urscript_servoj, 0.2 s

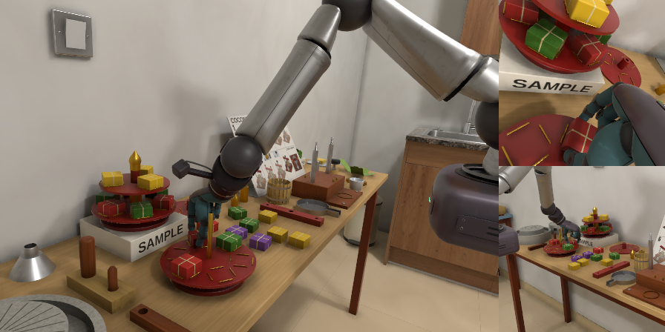R joints -10 58 24 96 81 -43 -40, 585 195 55, 7 12 -99, 86 -52 0, 24, tips 15 20 124, 15 73 125, 6 45 63, -10 43 56, -22 42 51. Torso joints 728. Base. Camera 136 725 395, 50 -83 -25, -84 -53 7
servoj([-0.1698, 1.0167, 0.4253, 1.6750, 1.4063, -0.7516, -0.7048])
rq_move(191)
set_thumb([0.015, 0.020, 0.124])
set_index([0.015, 0.073, 0.125])
set_middle([0.006, 0.045, 0.063])
set_ring([-0.010, 0.043, 0.056])
set_little([-0.022, 0.042, 0.051])
set_torso([0.728])
set_base([0.000, 0.000, 0.0000])

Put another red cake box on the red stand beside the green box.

servoj([-0.1663, 1.0022, 0.4306, 1.6797, 1.4202, -0.7533, -0.7189])
rq_move(174)
set_thumb([0.015, 0.013, 0.124])
set_index([0.015, 0.080, 0.125])
set_middle([0.006, 0.045, 0.064])
set_little([-0.021, 0.041, 0.052])
